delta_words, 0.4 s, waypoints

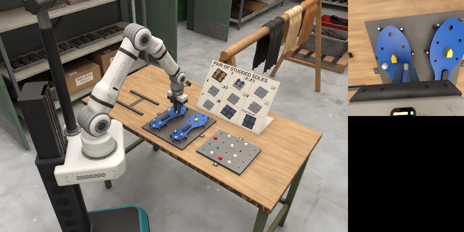R 20 976 1369, 0 100 1, 76 0 -65, 15. Base. Camera 1022, 0 59 80, 100 0 0

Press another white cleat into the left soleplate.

R down 14 tipaway 0 close 15 B500500500
